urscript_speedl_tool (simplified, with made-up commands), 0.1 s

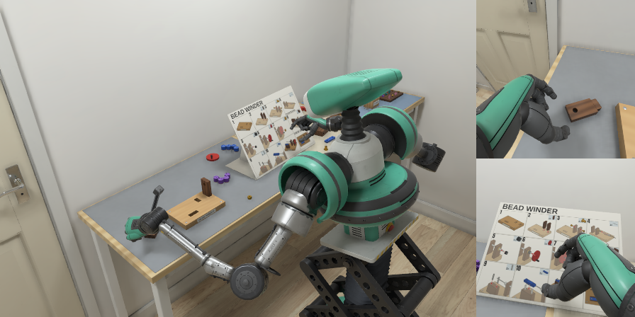R 202 826 1637, -76 65 -2, -47 -53 70, 36, tips 15 12 125, 15 82 126, 6 44 74, -10 40 66, -22 39 60. L -375 906 1131, 10 82 57, 98 1 -18, 37, tips 15 -11 124, 15 -82 126, 6 -44 74, -10 -40 66, -21 -39 60. Base. Camera 1773, -3 50 87, 100 6 0

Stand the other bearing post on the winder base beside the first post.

right: speedl(in_tool([0.000, 0.000, 0.000, 0.00, 0.00, 0.00]), a=5)
right: rq_move(159)
right: set_thumb([0.000, 0.000, 0.000])
right: set_index([0.000, 0.000, 0.000])
right: set_middle([0.000, 0.000, 0.000])
right: set_ring([0.000, 0.000, 0.000])
right: set_little([0.000, 0.000, 0.000])
left: speedl(in_tool([-0.014, -0.002, 0.005, 0.00, 0.00, 0.00]), a=5)
left: rq_move(155)
left: set_thumb([0.000, 0.000, 0.000])
left: set_index([0.000, 0.000, 0.000])
left: set_middle([0.000, 0.000, 0.000])
left: set_ring([0.000, 0.000, 0.000])
left: set_little([0.000, 0.000, 0.000])
set_base([0.000, 0.000, 0.00])
